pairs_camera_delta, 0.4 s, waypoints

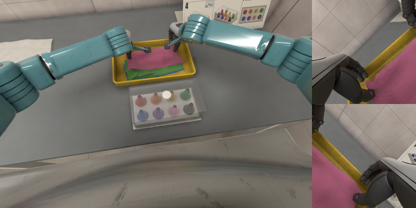R 77 -261 658, -3 28 96, -20 -94 26, 32, tips 15 23 124, 21 70 125, 4 70 125. L -117 -225 645, -3 27 96, 17 95 -27, 31, tips 15 -23 124, 21 -70 126, 4 -69 126. Base. Head -9 66. Camera 545, 0 -41 -91

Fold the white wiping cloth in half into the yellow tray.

R: position x=-2 y=-14 z=-40 rotation rx=-3.7 ry=+1.3 rz=+0.6 grip=-1 thumb thumb_x=+0 thumb_y=+0 thumb_z=+0 index index_x=+0 index_y=+1 index_z=+0 middle middle_x=+0 middle_y=+1 middle_z=+1 | L: position x=-3 y=-17 z=-40 rotation rx=-3.2 ry=+1.0 rz=-0.2 grip=-1 thumb thumb_x=+0 thumb_y=+0 thumb_z=+0 index index_x=+0 index_y=-1 index_z=+0 middle middle_x=+0 middle_y=+0 middle_z=+0 | base forward=+0 left=+0 turn_left=+0.0 | head pan=-0.1 tilt=+0.0
